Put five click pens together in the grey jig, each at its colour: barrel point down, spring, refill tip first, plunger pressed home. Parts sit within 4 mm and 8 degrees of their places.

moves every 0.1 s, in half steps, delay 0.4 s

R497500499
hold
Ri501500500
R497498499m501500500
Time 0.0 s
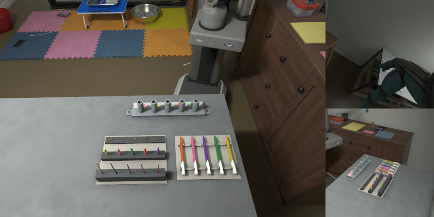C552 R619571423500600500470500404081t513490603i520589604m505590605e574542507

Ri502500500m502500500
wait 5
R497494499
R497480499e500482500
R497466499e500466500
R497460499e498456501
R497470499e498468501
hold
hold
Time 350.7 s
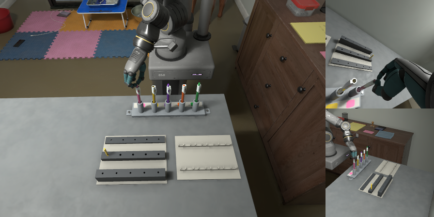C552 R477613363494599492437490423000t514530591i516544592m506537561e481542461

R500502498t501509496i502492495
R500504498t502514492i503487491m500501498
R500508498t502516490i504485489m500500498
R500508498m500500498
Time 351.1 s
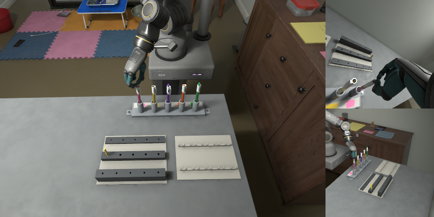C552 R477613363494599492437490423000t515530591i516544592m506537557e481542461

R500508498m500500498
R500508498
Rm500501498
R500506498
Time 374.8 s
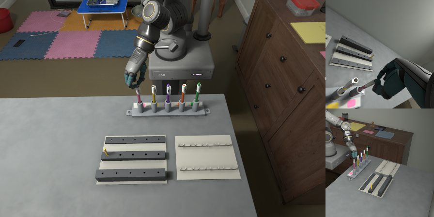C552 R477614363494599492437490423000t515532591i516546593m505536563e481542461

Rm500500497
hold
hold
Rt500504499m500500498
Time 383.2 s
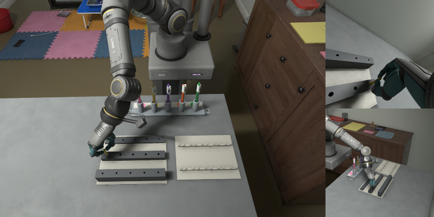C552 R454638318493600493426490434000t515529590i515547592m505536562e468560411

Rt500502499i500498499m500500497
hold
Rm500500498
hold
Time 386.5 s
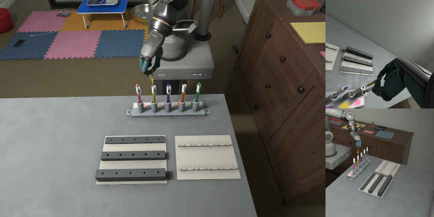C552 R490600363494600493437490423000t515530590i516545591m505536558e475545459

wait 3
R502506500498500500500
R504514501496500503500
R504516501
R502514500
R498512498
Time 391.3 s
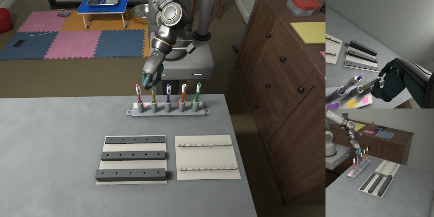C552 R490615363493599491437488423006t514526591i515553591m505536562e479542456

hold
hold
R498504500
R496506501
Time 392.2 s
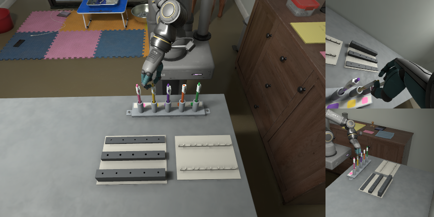C552 R490614363494600492437490423006t514526591i515553591m505536562e478542456

hold
hold
R500504498
R500506498
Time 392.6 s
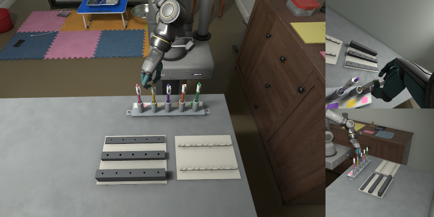C552 R490613363494600492437490423006t514526591i515553591m505536562e478543457

hold
R500500500
R500496500
R500494500
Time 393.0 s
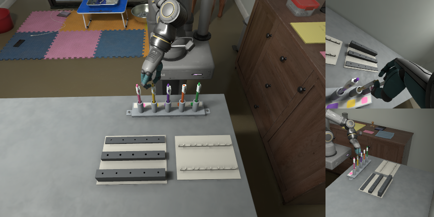C552 R490613363494600492437490423006t514526591i515553591m505536562e478543457

hold
R498498498
hold
hold
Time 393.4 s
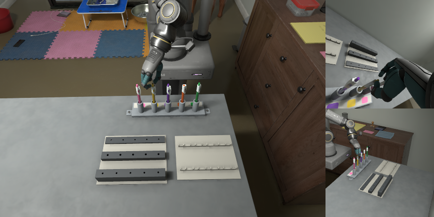C552 R490613363494600492437490423006t514526591i515553591m505536562e478542457

R500500498
Rt500503500i500498500
Rt500505500i500495500
hold
Ri500495500
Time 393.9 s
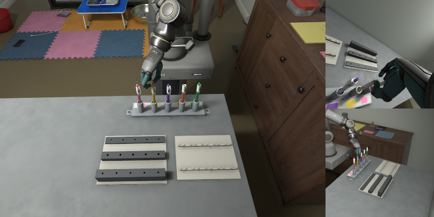C552 R490613363494600492437490423006t514526591i515553591m505536562e478543457

Rt500502500i500495500
Rt500502500i500495500
Rt500503500i500495500
Rt500504500i500496500
Rt500501498i500498498
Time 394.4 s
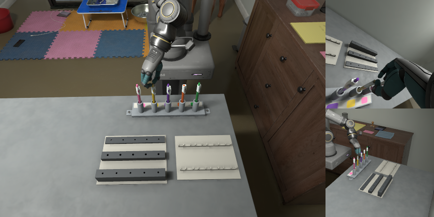C552 R490613363494600492437490423000t514530591i515548592m505536562e478543457

Rt501502497i501497497m500500498
Rm500500497
Rt501504498i501496498
Rm500500497
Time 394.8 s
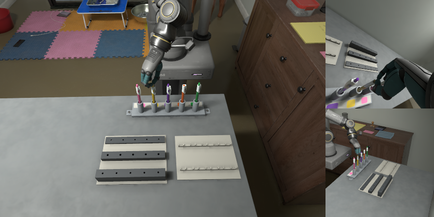C552 R490613363494600492437490423000t514531591i516545593m505536562e478543457

hold
hold
Rt500503499i500497499m500500499
Rt500501500i500499500m500500501
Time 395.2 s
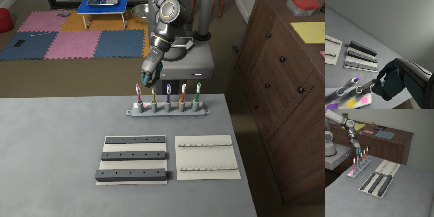C552 R490613363494600492437490423000t515531590i516544591m505536559e478543457

Rt500499500i500501500m500500501
Rt500498500i500502500
Rt500497500i500503500
Rt500495500i499506500m500500501
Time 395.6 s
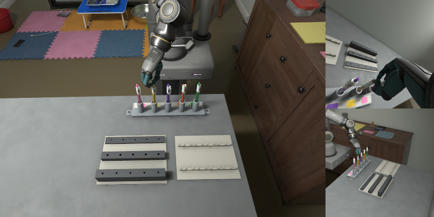C552 R490613363494600492437490423000t515531590i516544592m505536557e478543457

Ri499507500m500500502
Rt500498500i499506500m500500503
Rt500499500m500500502
Rm500500502
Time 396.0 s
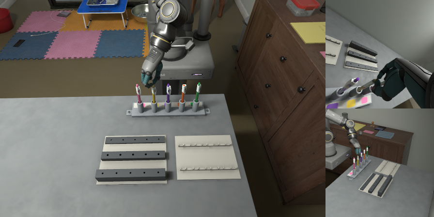C552 R490613363494600492437490423000t515529591i516546592m505536558e478543457

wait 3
R500504498
R502506498
hold
R502500498
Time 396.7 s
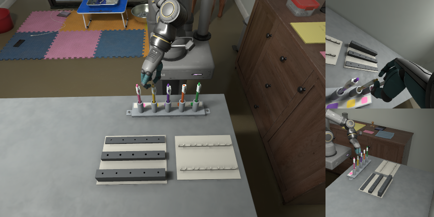C552 R490613363494600492437490423007t515526590i515553592m505536562e478543457

R500496498
R500494498
hold
hold
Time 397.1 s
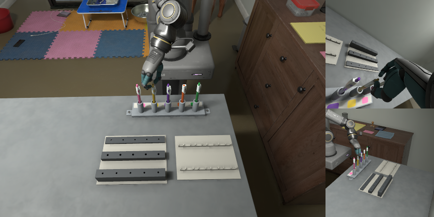C552 R490614363494600492437490423007t515525590i515553592m505536562e479542456

hold
R500504498
R500506498
hold
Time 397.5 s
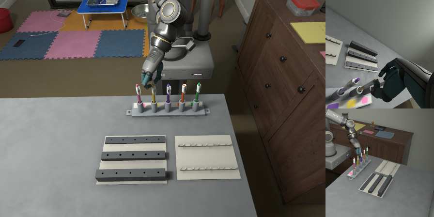C552 R490613363494600492437490423007t515525590i515553592m505536562e479542456

R500500498
R500496498
R500494498
hold
hold
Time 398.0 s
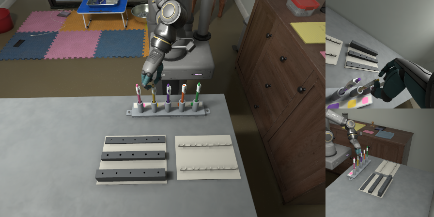C552 R490614363494600492437490423007t515525590i515553592m505536562e479542456

hold
Rt500503500i500497500
Rt500505500i500495500
hold
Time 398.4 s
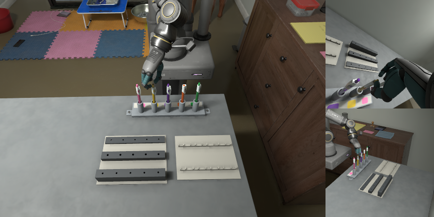C552 R490613363494600492437490423007t515526590i515553592m505536562e479542456

Ri501495500
Rt500502500i501495500
Rt500502500i501495500
Rt500503500i500495499
Rt500504500
Rt500501499i500498499
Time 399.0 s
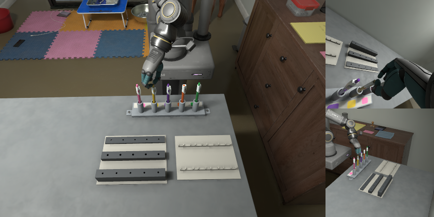C552 R490613363494600492437490423000t515530590i515548592m505536562e479542456

Rt501502498i501496498m500500498
Ri501496497m500500497
Rt501504498i501495497
Rt500504498i501496498m500500497
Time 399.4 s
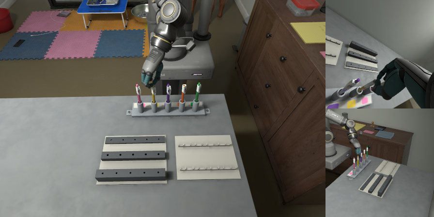C552 R490613363494600492437490423000t514531591i516545593m505536562e479542456

hold
hold
Rm500500498
Rt501507497i501493496m500501498
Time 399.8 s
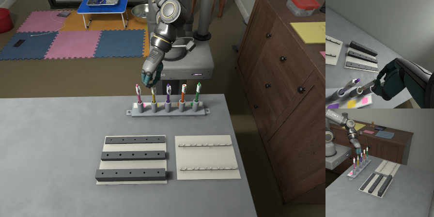C552 R490613363494600492437490423000t515530591i516544592m505536559e479542456

R500504498t502512493i502489492
R500506498t502516490i502486489m500501498
R500508498i501486489
R498508500m500500498
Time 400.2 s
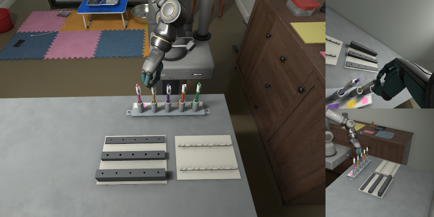C552 R490613363494600492437490423000t514531591i517544592m505536557e479542456

R498508500m500500498
R500508500
R500508498e497500496
R500508498
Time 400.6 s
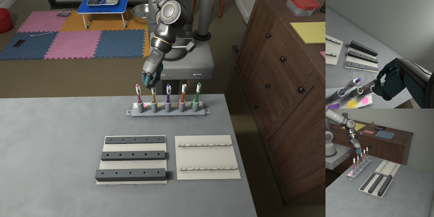C552 R490614363494600492437490423000t514531590i516544592m505537555e479542456

R500508498
hold
R500506498
Rt503513493
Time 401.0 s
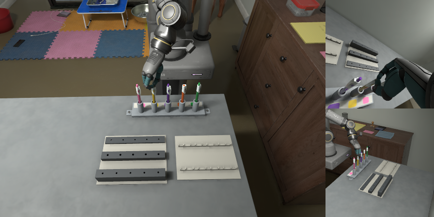C552 R490615363494600492437490423000t514531590i516544592m505537553e479542456

R498506500
hold
hold
hold
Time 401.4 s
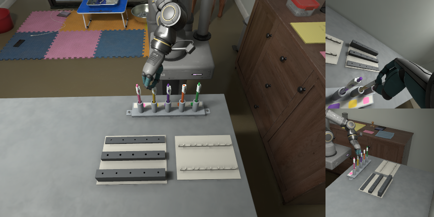C552 R490615363494600492437490423000t514534589i517542590m505537553e479542455

hold
R500502498
R500498498
R500496498
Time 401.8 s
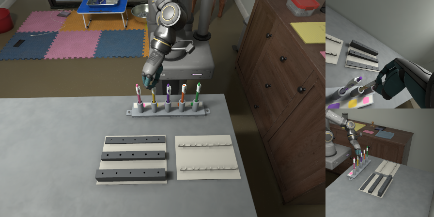C552 R490615363494600492437490423000t514534589i517542590m505537553e479542455

Ri503487491
hold
hold
Rt503514492
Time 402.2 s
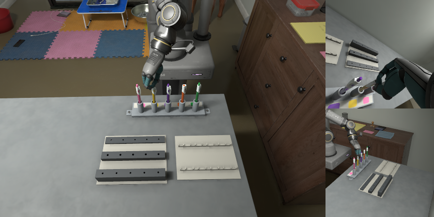C552 R490615363494600492437491423000t514534589i516542591m505537553e479542455

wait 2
R500496500t503512493i503488491m500501499
R500492500t502507496i502493495m500500498
R500490498t501502499i501497498m500501498
R500492498t501500499i501500499m500500499
R500492498t501499499m500500502
R500492498m500499504
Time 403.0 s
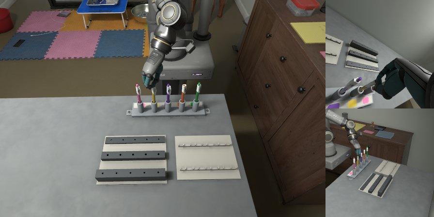C552 R490615363494600492437490423000t514535590i516542591m505538553e479542456

R498490498t501500500m500499505
R498490498
hold
Rm500500501
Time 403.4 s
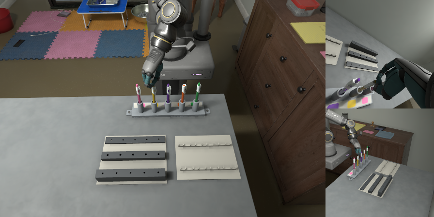C552 R490613363494600492437490423000t514533589i517543591m506538551e479542456

Rt500501500m500500501
Rt500502500
hold
R500498500
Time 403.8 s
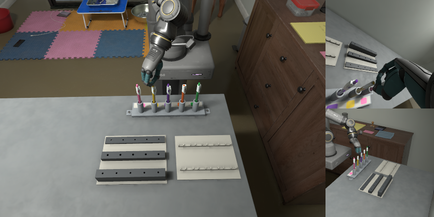C552 R490611363494600492437490423000t514533589i517542591m506537556e478543457

R500482500t500499500i499501500m500500501
R499460496t501495501i499506501m500500504
R500432486t500492501i498510501m500500505e486508502
R501416478i498510501e491504493
R500420474i499506500e498498488
R500438474e504494485
R499464482
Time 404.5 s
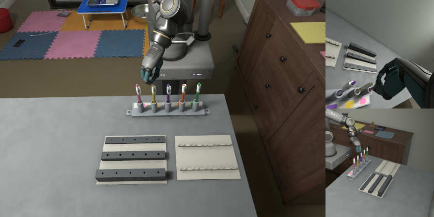C552 R490608363494600492437490423000t514532590i516544591m505537558e477543458

hold
hold
hold
E499500
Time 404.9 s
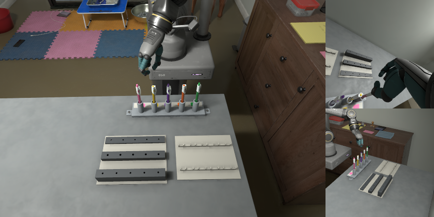C552 R490594358494600492437491423007t514526591i515553592m505537562e477543456

E489501
E471502
E446505
E420507
E395509
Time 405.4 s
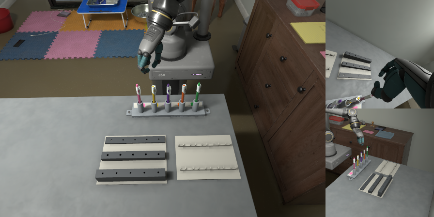C552 R490593358494600492437490423007t514526591i515553592m505537562e477543455

E373511
E354512
E339513
E329514
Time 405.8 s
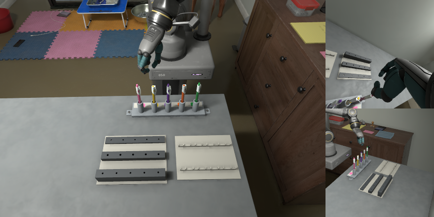C552 R490593358494600492437490423007t514526591i515553592m505537562e477543455

E323515
E323515
E327515
E337514
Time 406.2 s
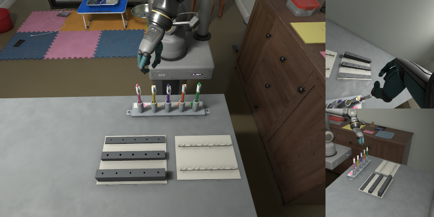C552 R490593358494600492437490423007t514526591i515553592m505537562e477543455

E351513
E369511
E391509
E415507
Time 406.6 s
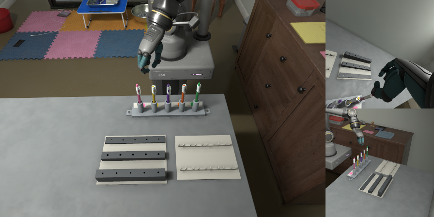C552 R490593358494600492437490423007t514526591i515553592m505537562e477543455

E443505
hold
hold
hold
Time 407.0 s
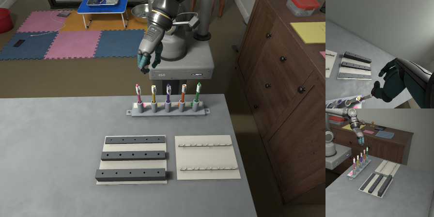C552 R490593358494600492437490423007t514526591i515553592m505537562e477543455

hold
hold
hold
hold
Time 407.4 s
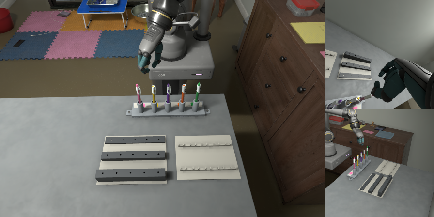C552 R490593358494600492437490423007t514526591i515553592m505537562e477543455

E503500
E515498
E535495
E561492
E587489
E612486
E634483
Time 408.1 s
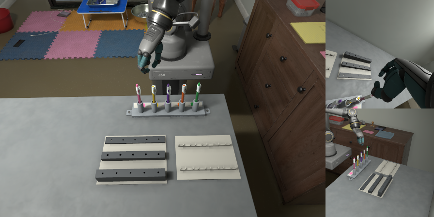C552 R490593358494600492437490423007t514526591i515553592m505537562e477543455

E651481
E665479
E673478
E677477
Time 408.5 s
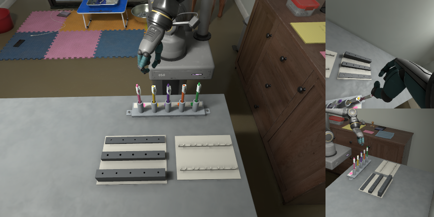C552 R490593358494600492437490423007t514526591i515553592m505537562e477543455

E676477
E671478
E660480
E644482
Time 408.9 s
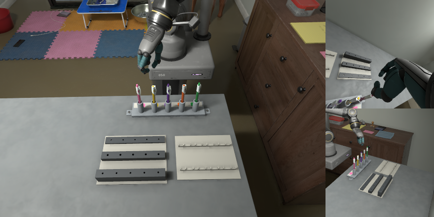C552 R490593358494600492437490423007t514526591i515553592m505537562e477543455

E625484
E602487
E576490
E548494
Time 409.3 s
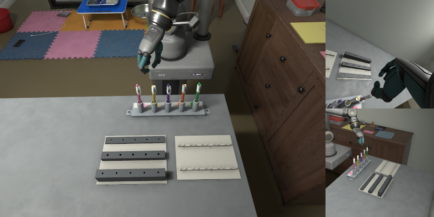C552 R490593358494600492437490423007t514526591i515553592m505537562e477543455

hold
hold
hold
hold
